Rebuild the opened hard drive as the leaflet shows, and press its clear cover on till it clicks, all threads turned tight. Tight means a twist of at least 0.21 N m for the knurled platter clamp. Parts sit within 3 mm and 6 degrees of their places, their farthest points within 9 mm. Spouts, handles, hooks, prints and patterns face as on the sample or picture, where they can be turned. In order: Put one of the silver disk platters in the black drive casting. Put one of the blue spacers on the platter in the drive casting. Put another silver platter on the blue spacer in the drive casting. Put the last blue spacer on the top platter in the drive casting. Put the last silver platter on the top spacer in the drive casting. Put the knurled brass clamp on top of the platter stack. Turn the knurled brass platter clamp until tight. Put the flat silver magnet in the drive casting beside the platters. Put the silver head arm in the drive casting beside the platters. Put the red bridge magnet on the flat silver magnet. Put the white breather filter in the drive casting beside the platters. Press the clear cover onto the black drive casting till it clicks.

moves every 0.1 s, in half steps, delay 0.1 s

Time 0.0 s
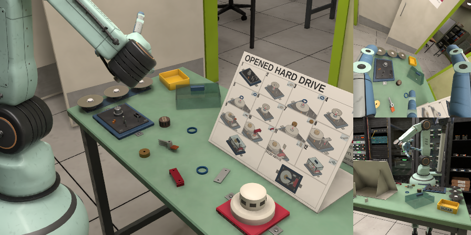C532 R463603508487523597599493515142t500418647i571541647m429541647e408540480

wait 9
R499502502498498499500t500501500i499500500m501500500
R492506512495488498500t500512500i490494500m510494500
R483514527486476496500
R476522544480462491500t500511499i491495499m509495499
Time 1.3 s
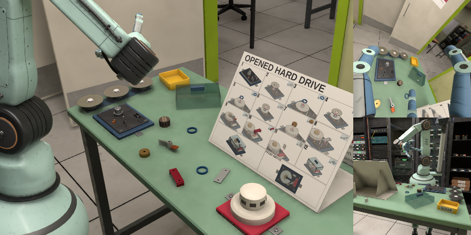C532 R462604509481526595597492521134t500425647i565538647m435538647e408540480

R468528556475450487500t500507499i491495499m509495499
R465530561475446482500t500506500i492495500m508495500
R463530562478444481500t500505500i496497500m504497500
R462530559481444478500i499500500m501500500
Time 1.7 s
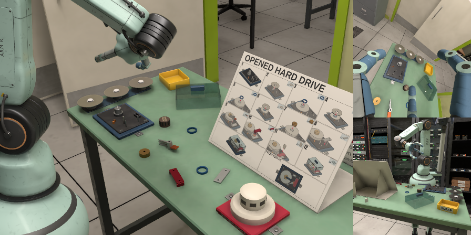C532 R454611521453545576582489557111t500435647i554531647m446531647e408540481

R464530558482444476500t500501501i491495500m509495500
R464530558485444475500t500501500i499499500m502499500
R463530558489444475500t500503500i495497500m505497500
R463528558493444473500t500502500i503502500m497502500
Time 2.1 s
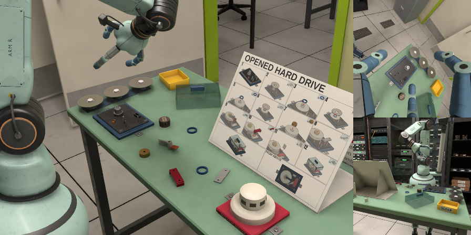C532 R446618533436563545548487587102t500438647i550529647m450529647e411541482

R463528558495444472500t500501500
R463528556497444472500
R464528554499444473500
R462528553503444475500
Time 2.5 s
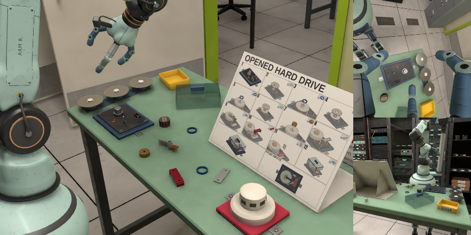C532 R438624544438577515504485599105t500439647i552530647m448530647e413542487

R462528553505444474500
R463528551507444475500
R463528551509444476500
R461528551511444476500
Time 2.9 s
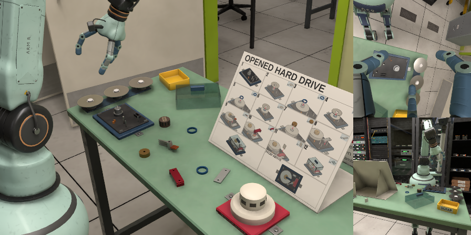C532 R431631555452588494460485590105t500439647i552530647m448530647e414543493

R462526549513444475500
R462526549515442476500
R463526547516444479500
R463528547518444480500
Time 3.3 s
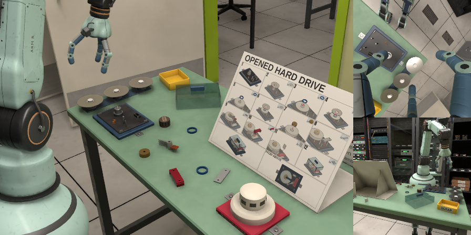C532 R423637566474595486423488563105t500439647i552530647m448530647e412545498

R466528546520444481500
R464526545520444481500
R466526541520446481500
R473522534517456486500
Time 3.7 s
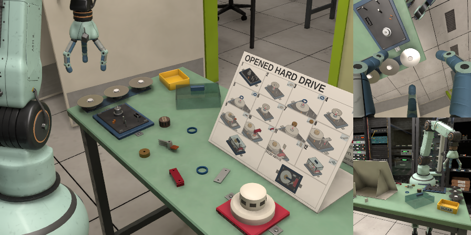C532 R416643576493599493403495524105t500439647i552530647m448530647e409546502

R481516527513468491500
R490508513509484495500
hold
hold
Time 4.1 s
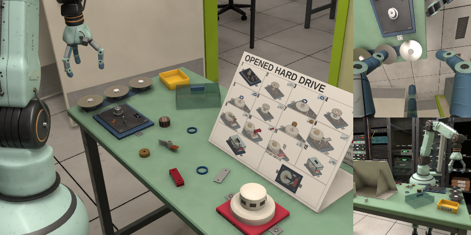C532 R413646581500600500400500504105t500439647i552530647m448530647e407546503

R500500500500500500500
R500502500
R501516503
R500532504
R499554506
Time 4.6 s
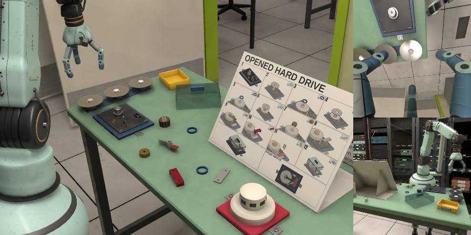C532 R413647581500600500400500504105t500439647i552530647m448530647e407546504

R500570509
R500572509
R501566507
R500552504
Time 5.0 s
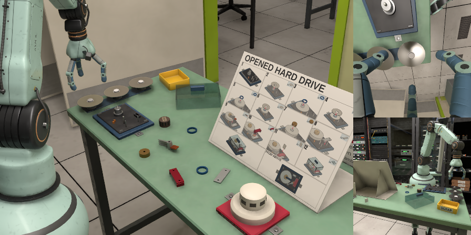C532 R413661583500600500400500504105t500439647i552530647m448530647e408550511

R501532503
R499514502
R500504500
hold
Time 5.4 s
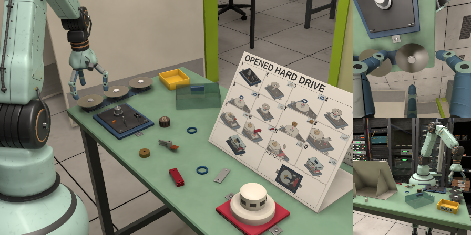C532 R413669584500600500400500504105t500439647i552530647m448530647e408553516

hold
R498516504t500502500i499499500m501499500
R498534505
R498546505t500501500
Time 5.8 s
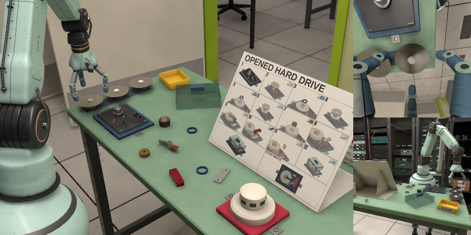C532 R413671584500600500400500504104t500440647i552530647m448530647e409553517

R499546502
R500536500500500500500
R500522500
hold
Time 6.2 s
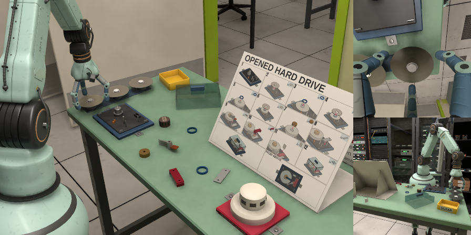C532 R413680585500600500400500504103t500441647i552530647m449530647e409557522

hold
hold
Rt500511500i490495500m510495500
Rt500502500i496498500m504498500
Rt500502500m503498500
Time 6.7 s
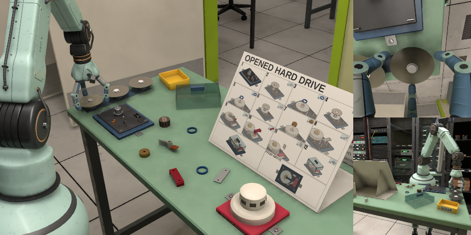C532 R413680585500600500400500504093t500446647i548528647m453527647e409557523

Rt500505500i496497500m504497500
Ri496498500
Rt500502500i496498500
Rt500498500i497498500
